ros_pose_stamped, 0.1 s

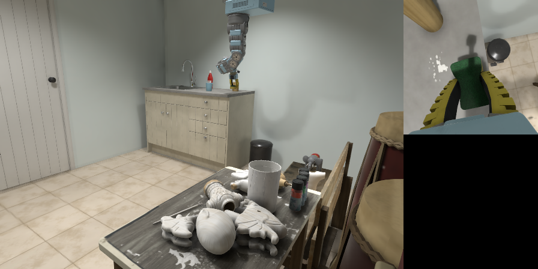R 477 -460 979, 8 -33 -94, -97 -23 0, 42. Base. Camera -1179 1621 1150, 69 -67 -26, -69 -72 2
pose: {position: {x: 0.4774, y: -0.4598, z: 0.9789}, orientation: {x: 0.773, y: -0.611, z: 0.135, w: 0.106}}
gripper: {position: 0.0416}
base: {forward: 0.0000, left: 0.0000, turn_left: 0.000}

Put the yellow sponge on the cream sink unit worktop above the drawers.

pose: {position: {x: 0.4774, y: -0.4597, z: 0.9789}, orientation: {x: 0.773, y: -0.611, z: 0.136, w: 0.105}}
gripper: {position: 0.0385}
base: {forward: 0.0018, left: -0.0120, turn_left: 0.067}
